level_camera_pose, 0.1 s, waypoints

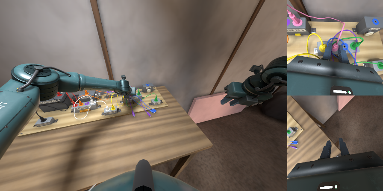R 381 291 321, 10 90 42, 97 1 -26, 26. L -106 428 562, -1 74 67, 100 1 0, 21. Base. Head 0 38. Camera 507, 0 62 79, 100 0 0
R595573330510590542597501474026 L473607391499574567600501500021 B500500500 E500500

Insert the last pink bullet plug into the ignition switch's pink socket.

R595573331510590542597501475026 L473607391500574568600501500021 E503499
